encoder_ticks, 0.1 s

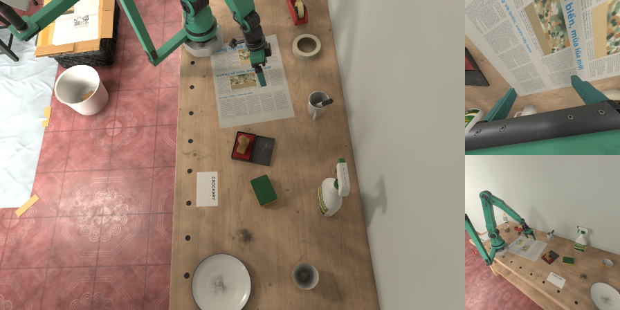R joints 0 4 138 21 -41, 344 -2 95, 28 0 -96, -63 75 -19, 110. Camera 821 -550 1108, -30 21 -93, 72 69 -8
2051,2092,3623,2292,1578,110

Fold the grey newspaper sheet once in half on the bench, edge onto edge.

2069,2119,3633,2364,1490,110
